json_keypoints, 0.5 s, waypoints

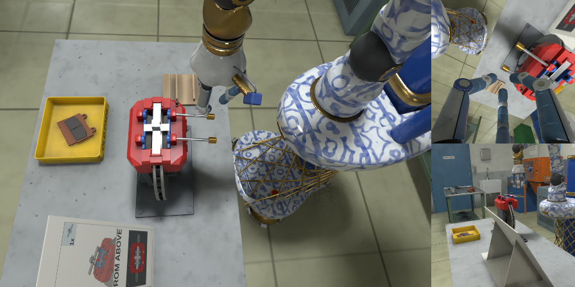R 450 19 320, 0 0 -100, 98 -21 0, 27, tips 0 -21 147, 19 11 146, -18 10 147. Base. Camera 570 286 754, -21 -36 -91, -95 28 11
{"arm": {"points": [450.2, 18.5, 440.0, 427.2, 23.9, 320.0, 472.7, 14.1, 319.9], "thumb": [0.0, -21.2, 146.8], "index": [18.8, 10.9, 146.3], "middle": [-18.4, 10.1, 146.5]}, "base": [0.0, 0.0, 0.000]}

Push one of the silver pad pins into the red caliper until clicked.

{"arm": {"points": [448.2, 28.6, 419.2, 424.8, 34.0, 299.3, 470.8, 24.1, 299.1], "thumb": [0.0, -22.0, 146.9], "index": [19.8, 11.1, 147.1], "middle": [-18.5, 10.2, 146.5]}}
